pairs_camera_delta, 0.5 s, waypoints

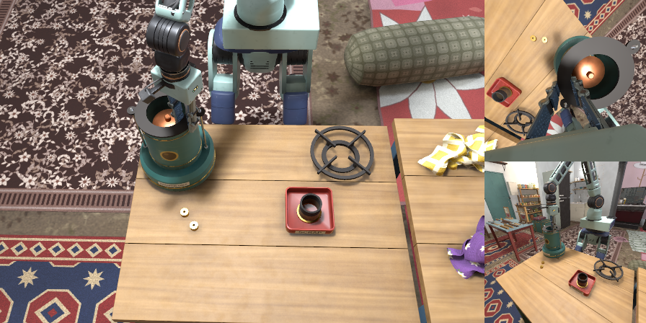R -140 -101 1100, 1 51 86, -85 -45 28, 28. Base. Camera 1134, -3 -52 -86

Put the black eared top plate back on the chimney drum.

position x=+0 y=+0 z=+2 rotation rx=+0.2 ry=-0.2 rz=+0.2 grip=-27 | base forward=+0 left=+0 turn_left=+0.0
